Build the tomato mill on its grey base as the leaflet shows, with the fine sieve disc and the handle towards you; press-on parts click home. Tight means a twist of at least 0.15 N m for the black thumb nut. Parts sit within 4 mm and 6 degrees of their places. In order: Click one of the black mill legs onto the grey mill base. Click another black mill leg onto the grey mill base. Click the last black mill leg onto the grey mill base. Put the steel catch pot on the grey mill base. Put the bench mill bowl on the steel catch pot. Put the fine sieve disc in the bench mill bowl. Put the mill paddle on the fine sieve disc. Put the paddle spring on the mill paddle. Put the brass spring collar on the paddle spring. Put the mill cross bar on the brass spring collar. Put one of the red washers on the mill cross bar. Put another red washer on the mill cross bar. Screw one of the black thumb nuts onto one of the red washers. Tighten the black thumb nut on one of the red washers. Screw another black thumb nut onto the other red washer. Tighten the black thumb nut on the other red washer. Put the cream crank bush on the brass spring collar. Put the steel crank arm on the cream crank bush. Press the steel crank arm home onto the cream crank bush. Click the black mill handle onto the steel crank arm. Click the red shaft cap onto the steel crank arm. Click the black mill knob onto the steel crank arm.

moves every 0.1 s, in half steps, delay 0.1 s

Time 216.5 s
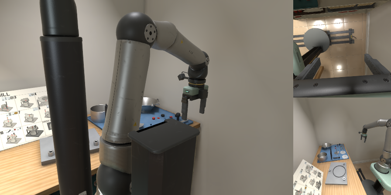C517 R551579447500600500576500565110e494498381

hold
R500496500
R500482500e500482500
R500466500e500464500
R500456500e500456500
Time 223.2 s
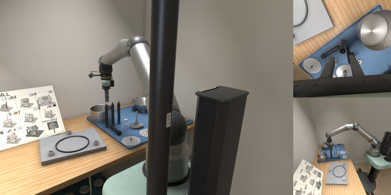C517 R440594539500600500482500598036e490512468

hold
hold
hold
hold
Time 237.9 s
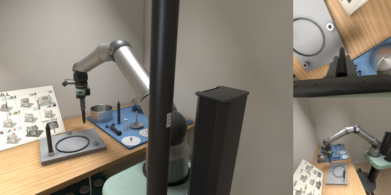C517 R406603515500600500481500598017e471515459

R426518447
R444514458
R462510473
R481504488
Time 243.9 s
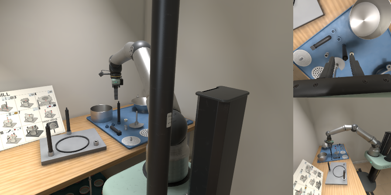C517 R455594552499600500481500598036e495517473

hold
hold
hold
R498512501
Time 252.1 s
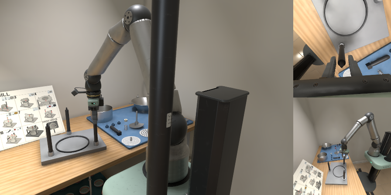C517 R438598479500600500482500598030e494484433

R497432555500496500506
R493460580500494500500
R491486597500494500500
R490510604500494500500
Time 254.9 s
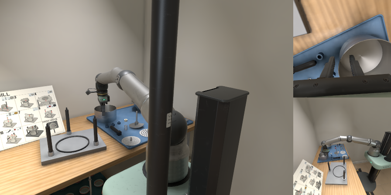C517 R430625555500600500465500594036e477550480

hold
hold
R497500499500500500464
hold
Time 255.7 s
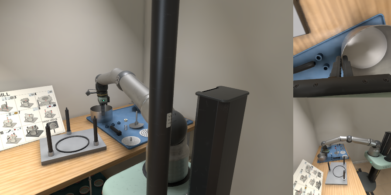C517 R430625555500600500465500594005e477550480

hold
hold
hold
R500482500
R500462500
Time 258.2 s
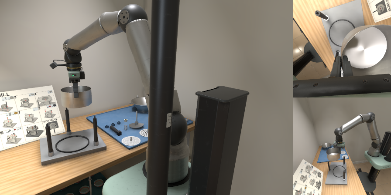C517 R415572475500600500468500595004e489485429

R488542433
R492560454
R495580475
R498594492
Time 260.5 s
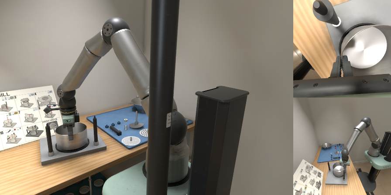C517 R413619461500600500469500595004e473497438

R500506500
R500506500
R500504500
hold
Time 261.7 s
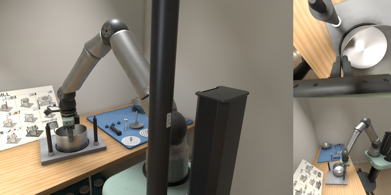C517 R413621461500600500469500595024e472497438

hold
hold
hold
R500478500
R500450500
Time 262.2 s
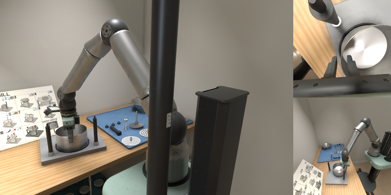C517 R413619461500600500469500595024e473496437

R502424503
R506406510
R519406526502500503500
R534416547506500506508
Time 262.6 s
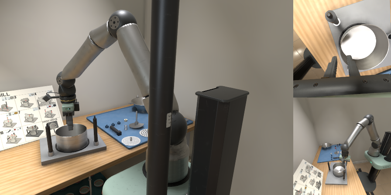C517 R415600464499600501469498595024e482488432

R546438568508502509500
R554458580509502511500
R560474586509502511500
R561486587510502510500
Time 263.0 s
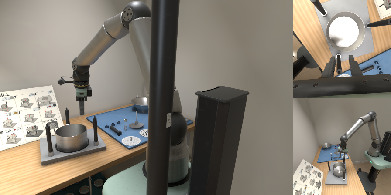C517 R426589481491599508471490595032e494483431

R561494592511502512500
R563500591511502512500
R562506589511502512500
R561510587511502512500
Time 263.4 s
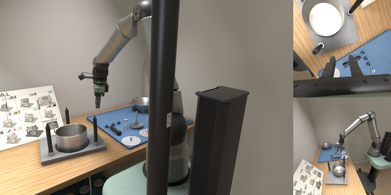C517 R440589501482597516473479594032e501483435

R562510589510502510500
R563510591510502510500
R562510589511502512500
R562510589511502512500
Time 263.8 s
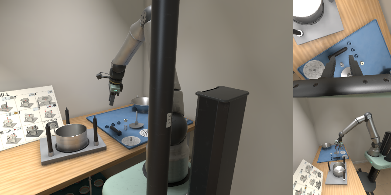C517 R454591522474593524477470592032e509486443

R562510589511502512500
R562510589511502512500
R564508588511502512500
R562508589511502512500
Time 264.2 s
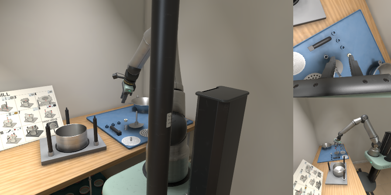C517 R468593542466588532481460590032e520492454

R562510589511504512500
R562510589513504511500
R564510588513502511500
R564510588511502512500
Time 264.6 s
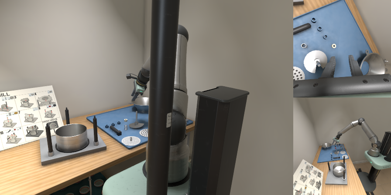C517 R482595562459582540487451586032e533502464

R562512589511502512500
R561516587511502512500
R560526586511502512500
R558538582513502511500
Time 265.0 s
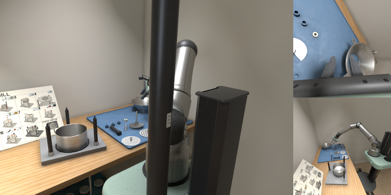C517 R496599581453575547493443582032e545519474

R547556567511502507500
R535570549507502508500
R519564529505502504500
R505548509
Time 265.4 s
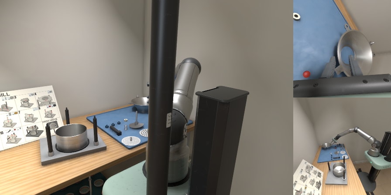C517 R505613593450569552497439579032e551537481

R497524499
hold
hold
R500500500
hold
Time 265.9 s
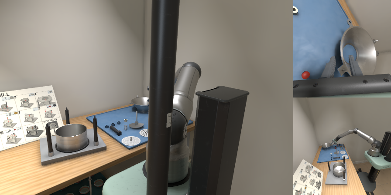C517 R504616593450569552497438578032e552538481

R495506503
R486512508
R478526517
R473536525
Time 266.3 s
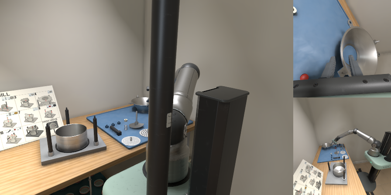C517 R502619595450569552497438579032e549542483

R475534525
R480526521
R486520515
R490514510
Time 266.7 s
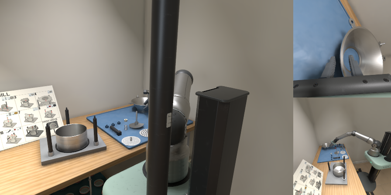C517 R497626600450569552496438579032e543550487

R496506505
R498502501
R500502500500500500468
hold
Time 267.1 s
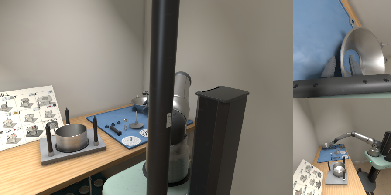C517 R496627600450569552497438579021e542551488

hold
R500500500
hold
hold
R497480499
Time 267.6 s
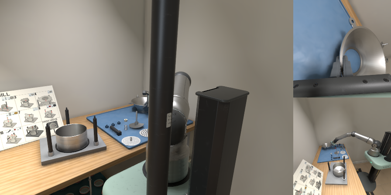C517 R496627600450569552497439579005e542551488

R493460492500502500500
R480438481503508501500
R465432467505514502500
R449438451504520500500
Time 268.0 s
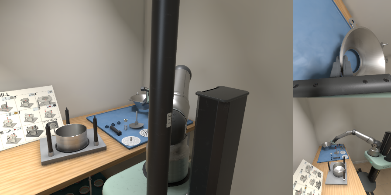C517 R492616596453569555502439579005e541537484

R437448437502522499500
R430460429502524499500
R429470428503526501500
R428476426502526499500
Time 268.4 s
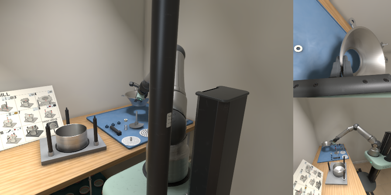C517 R477607581466569564519438577005e526514475

R428478426500526500500
R432478433502524499500
R439482438502522499500
R442484443502520499500e390476436
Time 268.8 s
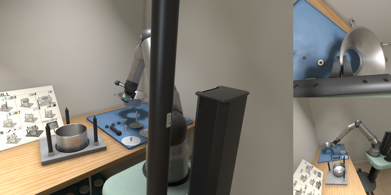C517 R463603565479570569534439572005e498502461

R447486447503518498500e394486434
R452486451503518498500e391496429
R453486453502516499500
R454488455501516497500
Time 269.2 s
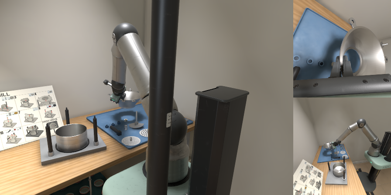C517 R453600554490570571545440566005e474500445

R455488457503516498500
R447484452505516497500e382554397
R446482445502520496500e378576383
R435480438503522498500e389590377
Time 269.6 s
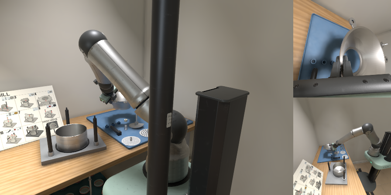C517 R443597542501570571554440559005e448512422

R431478431505524497500e403604378
R428478426502526496500e423612385
R424478423502526496500e444608401
R426478422504526495500e463594418
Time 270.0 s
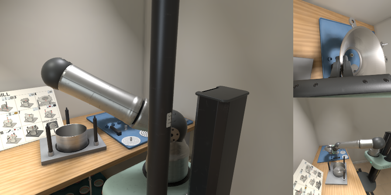C517 R427593526516570569566440546005e431534398

R426480422502526496500e476580438
R426482422502526496500e485566453
R428482421502526496500e488556467
R427480420502526496500e491546480
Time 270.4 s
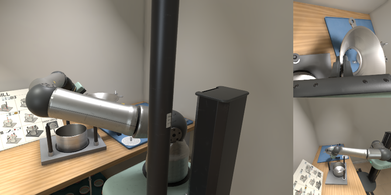C517 R412588508532570564574440529004e427548387

R427484420501526497500e493534495
R427490420501526497500
R431500422502526496500
R432512424500524496500
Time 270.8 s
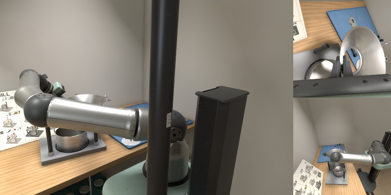C517 R396586491545570556579440512004e426554388

R444530438500520496500
R461542455500514496500
R478544473500506496500
R491536489501502497500e496528505
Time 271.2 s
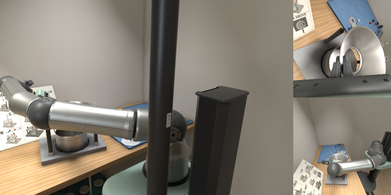C517 R386594480551570550580439502004e425559393

R498522497
hold
R502498499499500494500
hold
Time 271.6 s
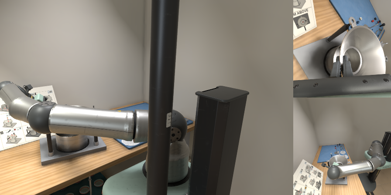C517 R386597480552569550579439502004e425561393

hold
hold
R501502497498500497500
R501504497495502496500
R501504497496502498500
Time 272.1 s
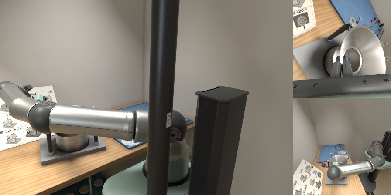C517 R386598480553570549579439503004e425561394

R502506499
R502506499
R502506499
R502506499
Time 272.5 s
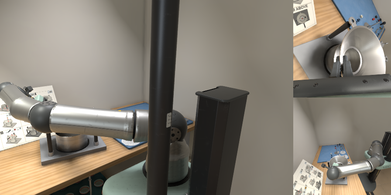C517 R386599480553570548579439503004e425562394

R502506499
hold
R500500500
hold
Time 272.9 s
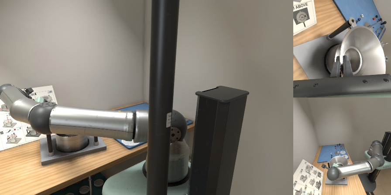C517 R386601480553570548579439503004e425562394

hold
hold
hold
R502496499
hold
R502496499
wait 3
R500502500
R500506500
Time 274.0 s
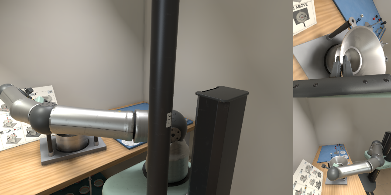C517 R386601480553570548579439503004e425562394

R502508499
R502506499
hold
hold
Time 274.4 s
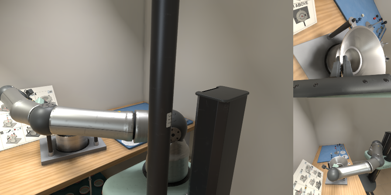C517 R386603480553570547579439503004e425563394

R502500499500498500520
hold
hold
hold
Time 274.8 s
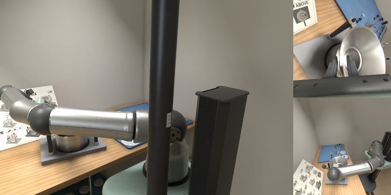C517 R386602479552571548579439504024e425563393

hold
R500500500
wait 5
R498502501
hold
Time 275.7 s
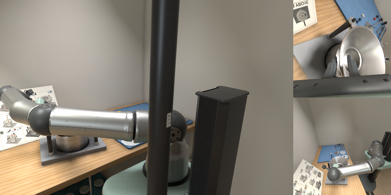C517 R386603480552570548579439504024e425563393

hold
hold
R489482488
R475464475
R461446464
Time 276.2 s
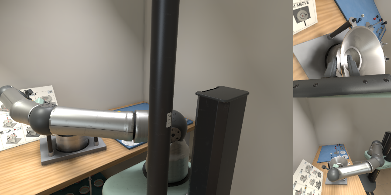C517 R384600478552570548579439504024e425561394

R458436459498500501500
R479434463496500505500
R509442474493500508506e506462469
R542458490488498511500e511462434
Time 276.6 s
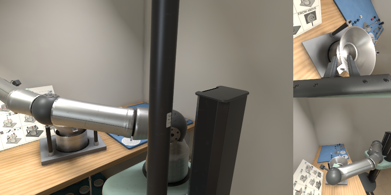C517 R378586470551573546580441505024e426553394

R569472504486496515500e516454419
R589486514486496515500e520450426
R597496521486496515500e521452444
R600504526486496515500e522452462
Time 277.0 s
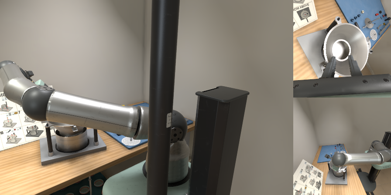C517 R395581471541583539586451513030e430542379

R601508528487496514500e521452477
R599510529486498512500e519452494
R597512530486498512500e519450505
R598512532486496512500e520448514
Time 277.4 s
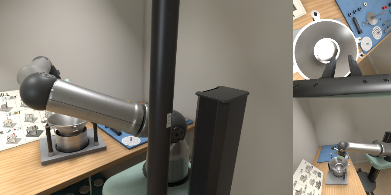C517 R417583477530590530591463520030e435531376

R597510530486496512500e519448526
R595512529486498512500e521448534
R595514529486498512500e523448544
R596516528486496512500e523448553
